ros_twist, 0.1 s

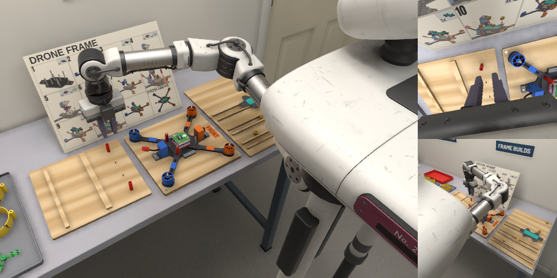R 724 297 92, -1 -1 -100, 0 -100 1, 20. Base. Camera -48 486 800, 58 -41 -70, -56 -83 2

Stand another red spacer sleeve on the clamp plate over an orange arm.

twist: {linear: {x: 0.012, y: 0.023, z: -0.047}, angular: {x: 0.01, y: -0.01, z: -0.04}}
gripper: {position: 0.020}
cmd_vel: {linear: {x: 0.000, y: 0.000}, angular: {z: 0.00}}
